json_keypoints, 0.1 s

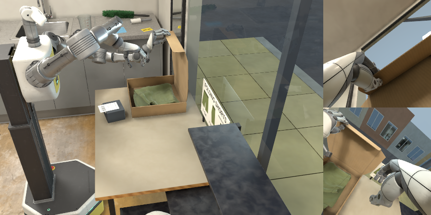R 566 -140 383, 17 -1 -98, 98 -7 17, 45, tips 14 20 134, 25 82 135, 6 82 135, -11 82 131. L 820 150 407, 99 -5 14, 14 -1 -99, 0, tips 17 -43 134, 24 -58 135, 7 -58 136, -11 -59 131. Base. Camera 351 -1647 1139, 19 80 -57, 97 -23 0
{"right": {"points": [545.3, -139.4, 500.9, 534.1, -138.3, 377.0, 598.3, -142.7, 388.4], "thumb": [13.6, 20.1, 134.0], "index": [24.8, 81.6, 135.3], "middle": [6.3, 81.8, 135.0], "ring": [-11.2, 82.1, 131.2]}, "left": {"points": [701.7, 155.4, 390.2, 821.8, 149.5, 397.3, 818.9, 149.6, 417.1], "thumb": [17.3, -43.0, 133.7], "index": [24.4, -58.4, 135.0], "middle": [6.7, -58.2, 135.9], "ring": [-11.2, -58.7, 131.4]}, "base": [0.0, 0.0, 0.000]}

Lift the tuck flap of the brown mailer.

{"right": {"points": [546.1, -139.6, 500.6, 534.8, -138.5, 376.8, 598.8, -142.9, 388.1], "thumb": [13.4, 20.2, 134.0], "index": [24.8, 81.4, 135.3], "middle": [6.3, 81.6, 134.9], "ring": [-11.2, 82.0, 131.2]}, "left": {"points": [705.4, 154.0, 377.3, 825.5, 149.1, 384.1, 822.7, 149.4, 403.9], "thumb": [14.0, -50.5, 131.3], "index": [23.3, -51.7, 132.4], "middle": [6.6, -52.6, 133.4], "ring": [-11.0, -53.4, 129.1]}, "base": [0.2, -0.2, 0.000]}
